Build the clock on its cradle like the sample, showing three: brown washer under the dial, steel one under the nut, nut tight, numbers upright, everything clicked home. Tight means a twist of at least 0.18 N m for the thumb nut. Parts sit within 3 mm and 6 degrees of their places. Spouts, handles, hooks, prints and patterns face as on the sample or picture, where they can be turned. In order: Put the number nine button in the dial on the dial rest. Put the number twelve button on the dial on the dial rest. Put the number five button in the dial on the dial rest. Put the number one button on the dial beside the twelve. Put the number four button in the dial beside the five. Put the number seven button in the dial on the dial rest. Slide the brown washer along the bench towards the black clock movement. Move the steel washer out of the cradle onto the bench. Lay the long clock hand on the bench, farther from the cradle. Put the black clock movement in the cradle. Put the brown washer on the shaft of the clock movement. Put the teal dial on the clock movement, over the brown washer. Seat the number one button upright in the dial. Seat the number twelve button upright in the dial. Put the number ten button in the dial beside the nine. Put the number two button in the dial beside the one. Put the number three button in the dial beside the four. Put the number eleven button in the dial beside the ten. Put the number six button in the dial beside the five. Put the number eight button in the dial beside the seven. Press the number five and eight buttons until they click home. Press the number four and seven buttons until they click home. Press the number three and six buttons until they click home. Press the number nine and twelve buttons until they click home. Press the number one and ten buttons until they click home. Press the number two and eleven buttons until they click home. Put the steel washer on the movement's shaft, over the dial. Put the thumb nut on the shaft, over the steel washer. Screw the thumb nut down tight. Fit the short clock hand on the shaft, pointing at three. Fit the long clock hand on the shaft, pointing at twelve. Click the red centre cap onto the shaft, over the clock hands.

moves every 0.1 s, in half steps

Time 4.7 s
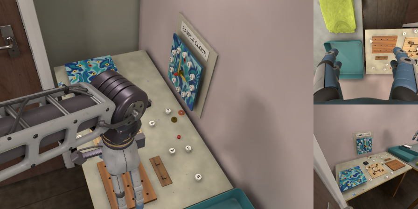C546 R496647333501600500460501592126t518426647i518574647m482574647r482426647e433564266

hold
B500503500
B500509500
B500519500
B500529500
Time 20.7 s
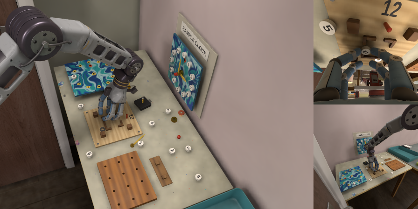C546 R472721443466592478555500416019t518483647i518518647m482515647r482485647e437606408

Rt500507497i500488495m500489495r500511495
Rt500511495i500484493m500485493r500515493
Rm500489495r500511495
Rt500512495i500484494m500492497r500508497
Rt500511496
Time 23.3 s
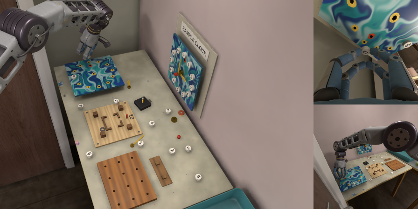C546 R438708523464593512468500405016t518484646i518517646m482506643r482494643e417623436

R499506504
hold
hold
R501500498
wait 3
R500502500501498498500
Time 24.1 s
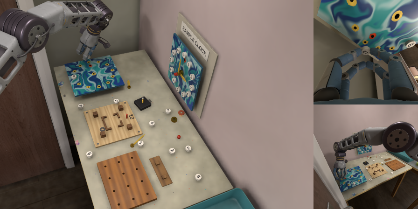C546 R438709524464592513467501406016t518484646i518517646m482506643r482494643e417624436

R503506499503492499500
R503510499502490501500
R503512499
R500512500500498500500
R500512500
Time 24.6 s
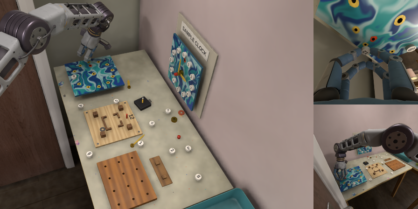C546 R439711524464592512472502404016t518484646i518517646m482506643r482494643e418625437

R500514500
R500512500
R500510500
R500510500
R500510500t500506498i500492498m500496499r500504499
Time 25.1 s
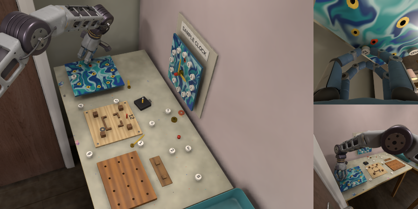C546 R439714524464592512471502404017t518484646i518517646m482506643r482494643e418626437

Rt500500501i500499500m500499500r500501500
R500504500t500499500i500501500m500501500r500499500
hold
Rt500500499i500501499m500501499r500499499
Rt500499500m500501500r500499500
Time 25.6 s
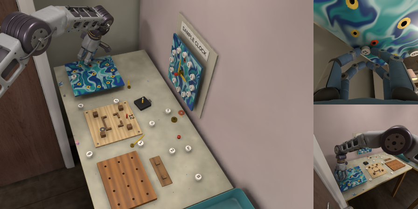C546 R439715524464592512471502404021t518482646i518519646m482508643r482492643e418627437

Rt500495500i500505500m500505501r500495501
Rt500494500m500511502r500489502
Rt500496500m500512503r500488503
Rt500499500m500510502r500490502
Rt500501500
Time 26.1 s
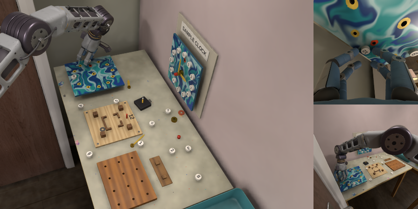C546 R439715524464592512471502404030t518477646i518523646m482520646r482480646e418627437

hold
hold
R500490500500502500500
R504480495498504499500
R519478475499508497500r500499500
R536484448497510497500i500499500
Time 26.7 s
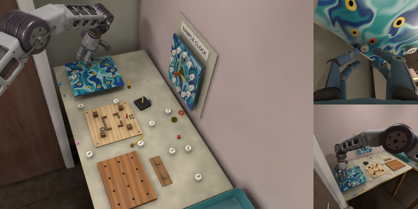C546 R439712523464593512470501405030t518478646i518523646m482522646r482478646e418624436

R552490422497516495500m500501500
R563498409496518494500
R569502398496522494500
R571504397496522494500
R571502397496524494500
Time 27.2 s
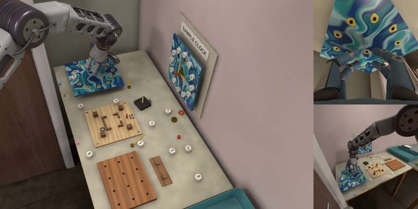C546 R455711499471594515454500411029t518478646i518522646m482522646r482478646e424609422

R571502399496524494500
R571502399496522494500
R567502402497520497500
R560506412497518497500
R549508427497516497500
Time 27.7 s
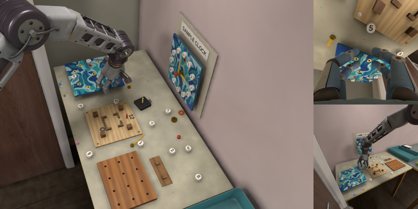C546 R471712477476596518439500421029t518478646i518522646m482522646r482478646e430600409

R532514454499510497500
R518516476499506497500
R504514493
R501506498
R500500500500500500500
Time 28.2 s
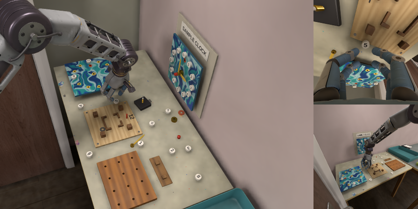C546 R476715468479596518434500425029t518478646i518522646m482523646r482478646e432599406

hold
R500500500
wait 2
R500512500
R500526500
R501534498
R501530498t500501500m500499500r500501500
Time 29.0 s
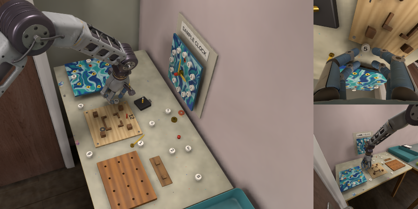C546 R476719468479596518434500425029t518478646i518522646m482523646r482478646e433601407

R500520500t500505500i500496500m500496500r500504500
hold
Rt500505500m500496500r500504500
Rt500505500i500496500m500496500r500504500
Rt500505500m500496500r500504500
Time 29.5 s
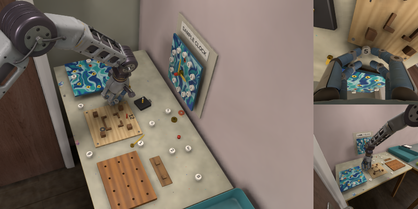C546 R476722468479596518434500425020t518483647i518519646m482518646r482482646e434603408

Rt500499500i500501500m500496500r500504500
Rm500496501r500504501
R500502500m500496501r500504501
Rm500496500r500505500
Rm500494500r500506500
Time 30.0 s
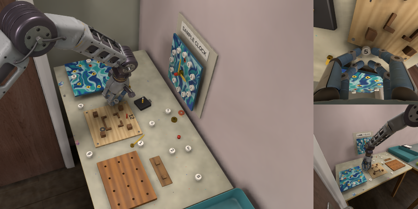C546 R476722468479596518434500425022t518482647i518520646m482512647r482489647e434603408

Rm500494500r500506500
Rm500495500r500505500
Rt500502500i500498500m500497499r500503499
Rt500507498i500491498m500492496r500508496
Rt500503500i500498500m500497499r500503499
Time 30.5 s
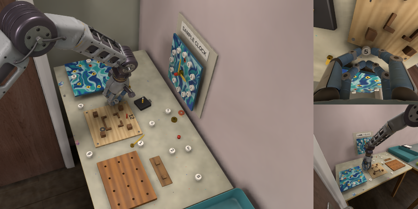C546 R476722468479596518434500425018t518484647i518518646m482506646r482494646e434603408

Ri500498500m500497499r500503499
Rt500506498i500492497m500491496r500509496
Rt500511495i500485494m500484492r500516492
Rt500511495i500483494m500483492r500517492
Rt500511495m500483492r500517492
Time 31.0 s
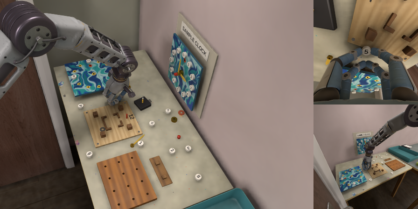C546 R476722468479596518434500425016t518486646i518518646m482506646r482495646e434603408

hold
Ri500484494
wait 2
R500496500501492498500
R500490500502480494500
R499482502501462490500
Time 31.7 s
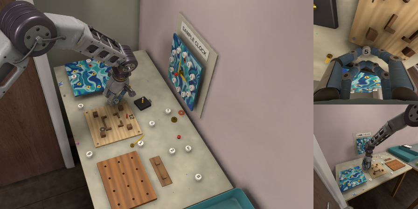C546 R476721468480596518438501421016t518486646i518518646m482506646r482495646e434602408

R499476504501446485500
R497476510501432484500
R494478513501426484500
R494484519501422484500
R491484520499422485500
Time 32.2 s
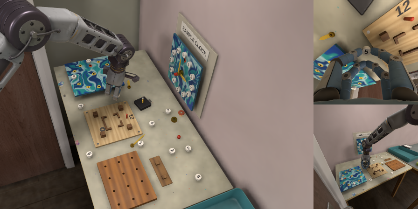C546 R476716470486599508491507401016t518486646i518518646m482506646r482495646e430601410

R491488522498422487500
R493488523495422488500
R493488523495420490500
R493488523494420492500
R491488522493420496500
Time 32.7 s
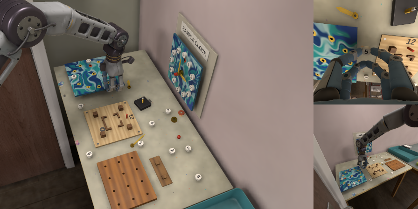C546 R474713476493600497557501418016t518486646i518518646m482506646r482495646e425602415

R493488523492420498500
R493488523490420497500
R493488523490422499500
R491490522489422501500
R493490521489422503500
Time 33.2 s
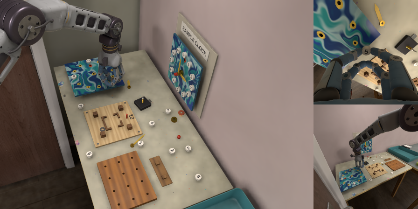C546 R472710481500599486596496472016t518486646i518518646m482506646r482495646e422606421

R493492521486420504500
R494496519484422505500
R492500518485426508500
R493504517485436508500
R496508511489452507500
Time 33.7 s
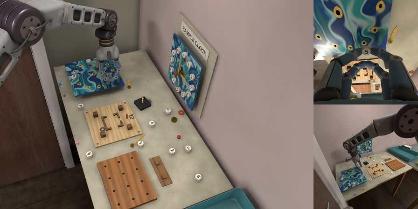C546 R471709485507597476593502536016t518486646i518518646m482506646r482495646e420611427

R498508506492470504500
R502504501497484503500
hold
R500500500500500500500
hold
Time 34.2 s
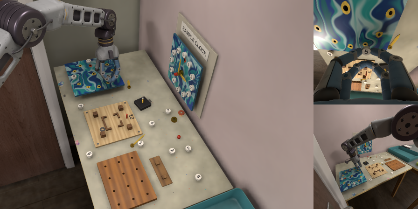C546 R471710486509596474587506549016t518486646i518518646m482506646r482495646e419613429

hold
hold
Rt500510496i500483493
hold
hold
R499500497501496498500
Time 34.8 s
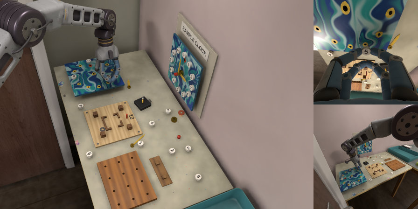C546 R471710486509596474587505549016t518486646i518518646m482506646r482495646e419613429

R496502494503492497500
R494504494503490497500
R497510497
R500512500
R500512500
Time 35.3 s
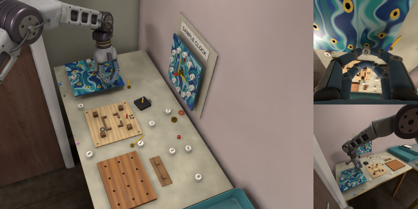C546 R470712485512596476585503553016t518485646i518518646m482506646r482495646e418611428

R500512500
R500512500
R500512500
R500510500
R500510500t500505498i500491497m500491496r500509496
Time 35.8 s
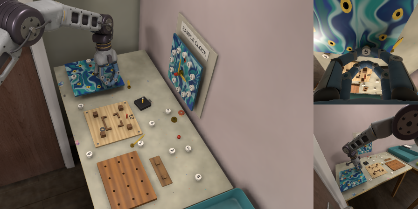C546 R470714485512596476585503553016t518485646i518518646m482506646r482495646e418612428

R500506500t500501500i500499500m500499500r500501500
R500504500t500499500i500501500m500501500r500499500
hold
Rt500499499i500500499m500501499r500499499
Rt500499500i500501500
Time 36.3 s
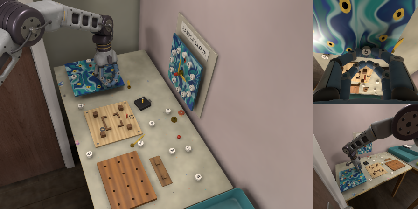C546 R470715485512596476585503553020t518484646i518520646m482508647r482493647e419612429

Rt500495500i500505500m500505500r500495500
Rt500492500i500510500m500511500r500489500
Rm500514500r500486500
Rt500497500i500508500
Rt500501500
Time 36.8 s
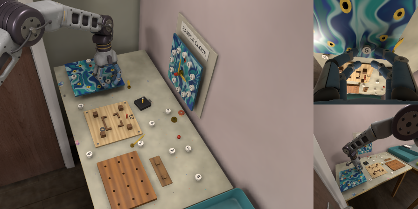C546 R470715485512596476585503553037t518476646i518529646m482520646r482480646e419612429

Ri500503501
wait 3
Ri500500501
hold
hold
R500502500500500500500i500499500
hold
Ri500499500
hold
Ri500499500
